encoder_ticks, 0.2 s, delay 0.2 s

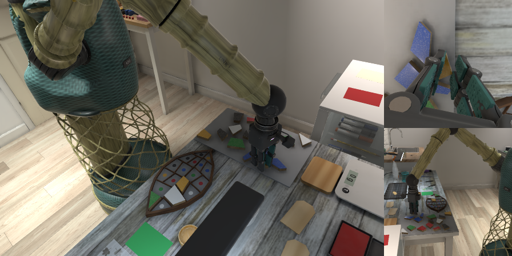R joints 129 15 12 91 -28 -42 54, 822 -256 46, 0 0 -100, -59 -81 0, 20. Torso joints 530. Camera 868 -811 668, -34 68 -65, 93 36 -10
3518,2214,2183,3085,1732,1568,2658,20,530

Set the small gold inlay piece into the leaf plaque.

3562,2209,2163,3137,1748,1583,2697,13,530
